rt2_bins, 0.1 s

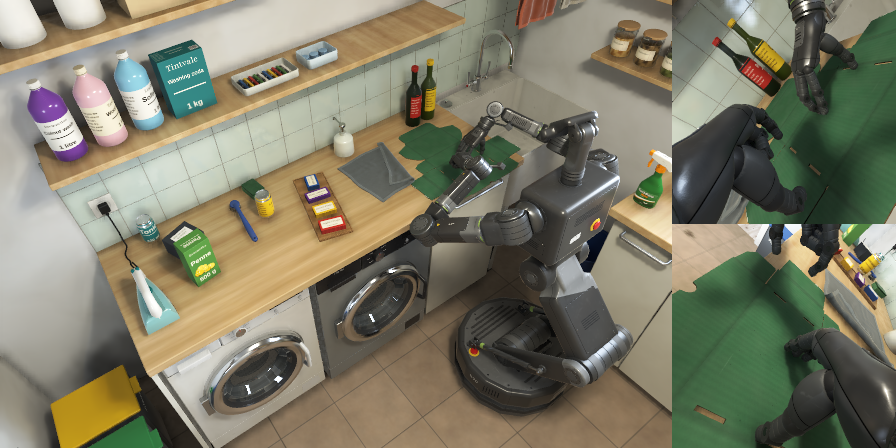R 545 -158 16, 1 3 -100, -1 100 3, 96, tips 15 -9 123, 21 106 124, 4 107 126, -13 107 122, -28 104 102. L 467 4 74, 37 -4 -93, -82 46 -34, 44, tips 15 -6 122, 15 -85 120, 6 -44 74, -10 -40 66, -21 -39 60. Base. Camera -590 1220 1401, 61 -35 -72, -56 -82 -8

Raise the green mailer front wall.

0 128 128 128 128 128 128 0 128 128 128 128 128 128 128 128 128 128 128 128 128 128 128 120 123 126 123 126 143 177 128 124 129 128 130 131 128 128 128 128 128 128 128 128 128 128 128 128
